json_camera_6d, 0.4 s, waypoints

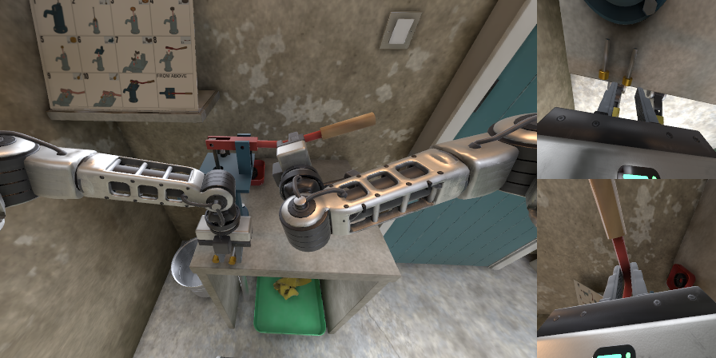R 58 -80 411, 4 -66 75, 35 72 61, 15. L -93 191 467, -1 81 58, 100 3 -2, 32. Base. Head 3 41. Camera 494, 0 -75 -66
{"right": {"position": [0.058, -0.080, 0.411], "rotation": [0.937, -0.236, -0.257, 0.346, 0.715, 0.607], "gripper": 0.015}, "left": {"position": [-0.093, 0.191, 0.467], "rotation": [0.036, -0.580, 0.814, 0.999, 0.027, -0.025], "gripper": 0.032}, "base": [0.000, 0.000, 0.000], "head": [0.049, 0.720]}

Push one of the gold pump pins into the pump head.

{"right": {"position": [0.058, -0.080, 0.411], "rotation": [0.936, -0.239, -0.257, 0.349, 0.713, 0.608], "gripper": 0.000}, "left": {"position": [-0.094, 0.210, 0.483], "rotation": [0.036, -0.580, 0.814, 0.999, 0.027, -0.025], "gripper": 0.032}, "base": [0.000, 0.000, 0.000], "head": [0.049, 0.718]}
